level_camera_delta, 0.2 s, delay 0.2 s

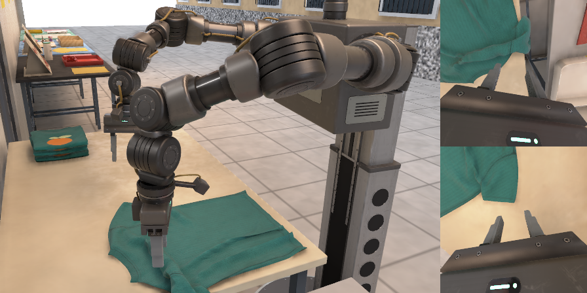R -265 436 1028, -4 99 -16, -98 -8 -20, 45. L -113 474 647, 0 100 0, 3 0 -100, 52. Base. Camera 583, 0 36 93, 100 -1 0

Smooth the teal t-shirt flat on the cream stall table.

R500539477511519495500 L481516518500532501496 B500500500
